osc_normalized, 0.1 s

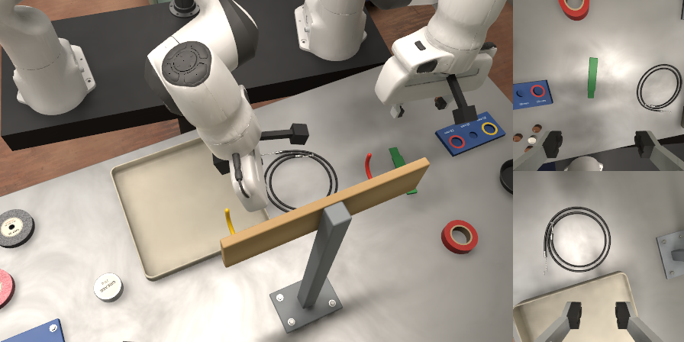R 517 28 944, 11 33 -94, 99 -12 7, 37. L 482 337 990, 13 -11 -99, 5 -99 12, 80. Camera 929 -96 1673, -49 14 -86, 25 97 2

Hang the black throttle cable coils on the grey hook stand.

[0.010, 0.029, -0.024, 0.028, 0.014, -0.098, 0.22, 0.000, 0.000, 0.000, 0.000, 0.000, 0.000, -1.00]
